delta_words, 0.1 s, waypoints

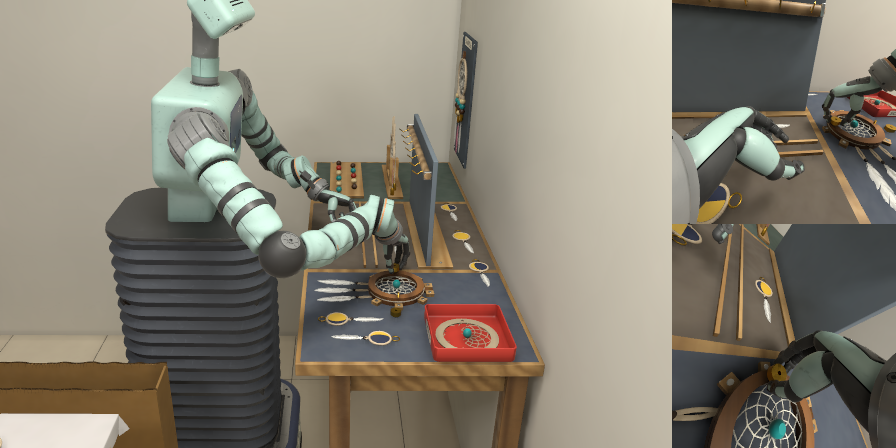R 147 762 1381, -1 100 -1, 65 1 76, 17, tips 12 23 104, 20 54 105, 5 52 105. L 28 719 1524, 18 67 -72, -97 0 -24, 20, tips 13 -17 105, 13 -62 105, 5 -36 62. Base. Camera 798, 0 42 91, 100 0 0

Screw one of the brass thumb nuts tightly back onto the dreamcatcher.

R left 1 down 2 cw 15 close 15t503516495i499492498m500494498 L away 1 open 1t500500500i500500500m500500500 B500500500
